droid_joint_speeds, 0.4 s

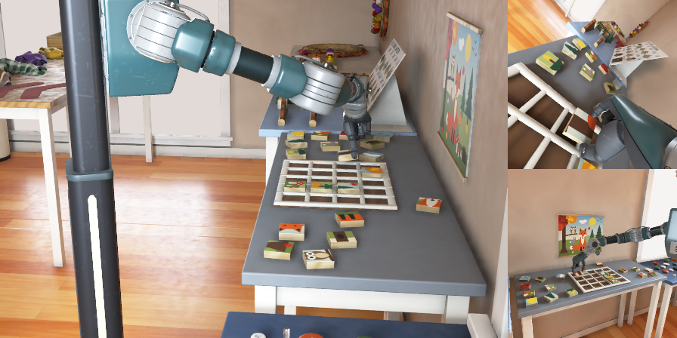R joints 69 10 -87 64 74 -43 -17, 625 135 57, 13 -5 -99, 37 93 0, 33, tips 15 14 124, 15 78 126, 6 45 63, -10 43 56, -22 42 51. Torso joints 732. Base. Camera -128 -1526 589, 26 92 -31, 96 -27 0

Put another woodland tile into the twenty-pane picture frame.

[-0.07, -0.04, -0.02, -0.09, -0.06, 0.06, 0.00, 0.82, 0.000, 0.000, 0.000, 0.000, 0.000, 0.000, 0.000, 0.000, 0.000, 0.000, 0.000, 0.000, 0.000, 0.000, 0.000, 0.000, 0.000, 0.000, 0.000]
